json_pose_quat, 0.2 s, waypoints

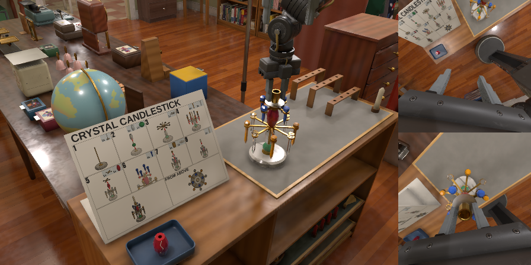R 545 12 246, 0 0 -100, -56 -83 0, 36. L 399 303 570, 0 0 -100, -82 -58 0, 62. Camera 132 850 728, 54 -63 -56, -76 -65 -1
{"right": {"position": [0.545, 0.012, 0.246], "rotation": [0.002, 0.956, -0.292, 0.000], "gripper": 0.036}, "left": {"position": [0.399, 0.303, 0.570], "rotation": [0.002, 0.888, -0.461, 0.000], "gripper": 0.062}}

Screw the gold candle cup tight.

{"right": {"position": [0.545, 0.010, 0.246], "gripper": 0.022}, "left": {"position": [0.400, 0.303, 0.570], "rotation": [0.001, 0.888, -0.460, -0.001]}}
